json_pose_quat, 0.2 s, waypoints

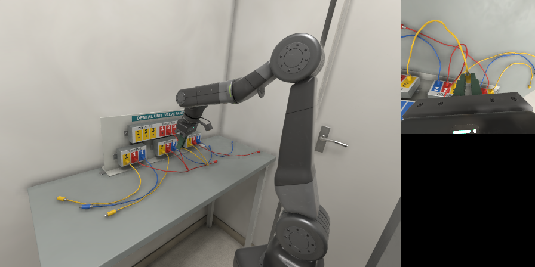R 483 290 991, 18 25 -95, -81 59 0, 11. Base. Camera -253 387 1298, 92 -23 -31, -22 -97 8
{"arm": {"position": [0.483, 0.290, 0.991], "rotation": [0.138, -0.448, 0.880, 0.071], "gripper": 0.011}, "base": [0.000, 0.000, 0.000]}

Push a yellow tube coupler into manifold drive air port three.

{"arm": {"position": [0.512, 0.328, 1.004], "rotation": [0.143, -0.378, 0.913, 0.060], "gripper": 0.000}}
